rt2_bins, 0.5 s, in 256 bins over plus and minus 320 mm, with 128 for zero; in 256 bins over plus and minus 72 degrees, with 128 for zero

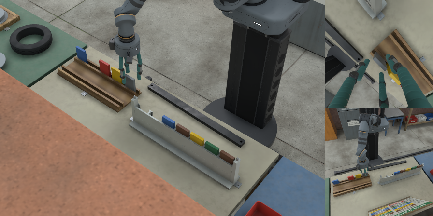R 575 -231 893, 1 1 -100, 100 0 1, 61. Base. Camera 1607 839 2254, -52 -45 -73, -64 77 -2

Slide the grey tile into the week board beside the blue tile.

0 128 128 124 128 128 128 231 128 128 128
